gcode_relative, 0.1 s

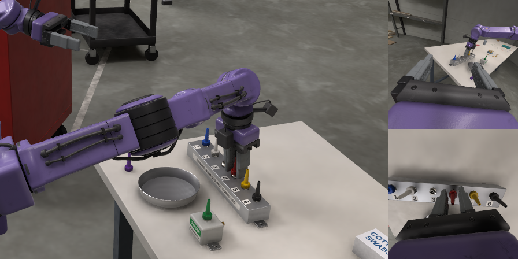R 659 -55 57, 12 2 -99, 25 -97 1, 28. L 427 358 241, 74 -67 -11, -67 -74 0, 94. Camera -23 -1131 819, 41 78 -47, 90 -43 8

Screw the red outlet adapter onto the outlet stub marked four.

T1 G91 G1 X-0.2 Y-0.1 Z-0.2 A-0.9 B0.9 C10.2 S27.7
